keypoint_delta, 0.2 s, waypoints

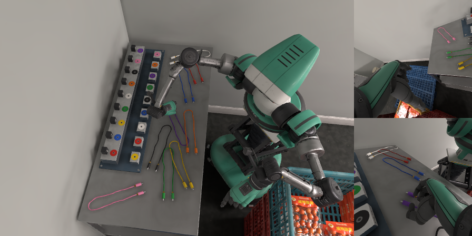R -88 1373 905, -19 88 42, 91 -1 42, 11, tips 17 28 106, 18 66 108, 6 43 75, -10 40 66, -21 39 59. L 202 1096 302, 0 100 0, 86 0 51, 72, tips 15 12 123, 16 -105 124, 6 -43 74, -10 -40 66, -22 -39 60. Base. Camera 1412, -2 86 52, 100 2 0

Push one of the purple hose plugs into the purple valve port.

R498523504495500500504500503t500500500i500501500m500500500r500500500l500500499 L500500500496500498503500502t500500500i500500500m500500500r500500501l500500500 B500500500
